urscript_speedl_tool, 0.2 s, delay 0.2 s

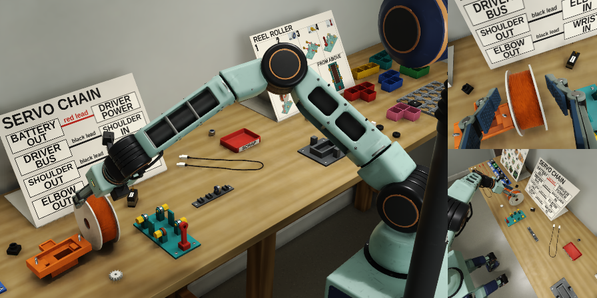R -299 844 1197, -41 73 55, 79 -1 61, 80. Camera 995, 0 51 86, 100 0 0

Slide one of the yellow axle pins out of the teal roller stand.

speedl(in_tool([-0.018, 0.042, -0.034, -0.27, -0.29, 0.60]), a=5)
rq_move(126)
